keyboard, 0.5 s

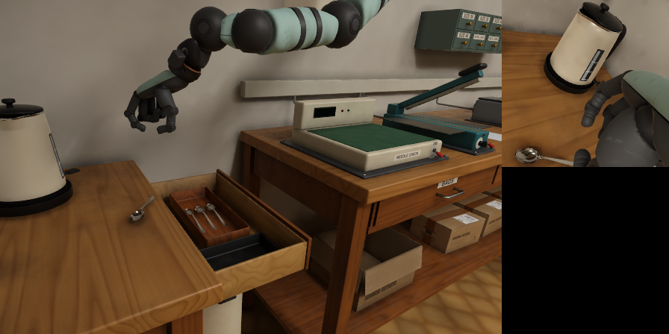R -197 171 640, -5 99 -9, -94 -2 35, 13, tips 16 27 108, 23 66 109, 5 43 75, -11 40 67, -27 38 59. Base. Camera 1161, 1 35 94, 100 -4 0

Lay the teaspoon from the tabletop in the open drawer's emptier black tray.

> a1 f47 s1
